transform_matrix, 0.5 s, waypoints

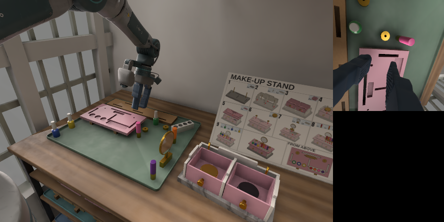R 653 120 108, -35 2 -94, -93 7 35, 34. Base. Camera 117 -345 483, 75 44 -49, 52 -85 4
matrix: -0.076 -0.935 -0.347 0.653 -0.997 0.073 0.020 0.120 0.006 0.348 -0.938 0.108; gripper: 0.034
base: 0.000 0.000 0.000

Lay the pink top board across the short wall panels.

matrix: 0.071 -0.918 -0.389 0.666 -0.997 -0.066 -0.026 0.207 -0.002 0.390 -0.921 0.074
